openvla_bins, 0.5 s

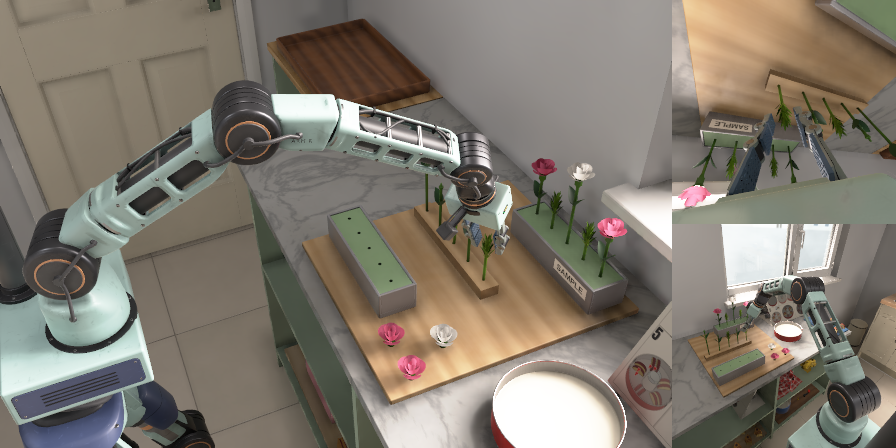R 284 30 1351, 28 46 84, -84 -31 45, 36. Base. Camera 1042, -6 -77 -64

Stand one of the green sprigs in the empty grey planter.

131 133 137 128 128 128 66 128 128 128
